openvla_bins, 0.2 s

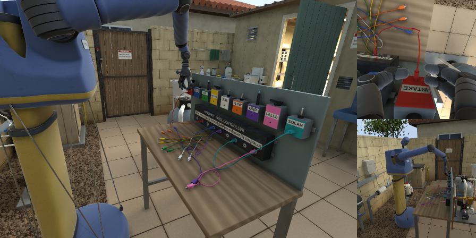R 56 -234 1433, 1 93 36, -48 -31 82, 33, tips 0 -28 159, 15 26 160, -15 29 160. Base. Camera 550, 2 -94 -33

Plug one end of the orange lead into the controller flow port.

114 120 105 131 79 112 52 128 128 128 128 128 128 128 127 128 128 128 128
